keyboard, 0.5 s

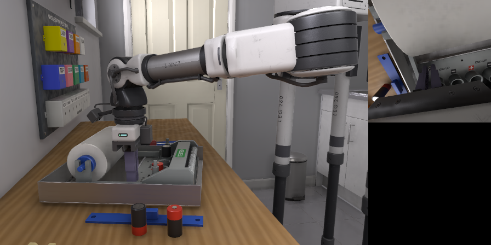R -115 238 628, 0 100 1, 7 -1 100, 8. Base. Camera 278, 0 19 98, 100 1 0

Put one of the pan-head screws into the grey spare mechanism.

> f3 x8
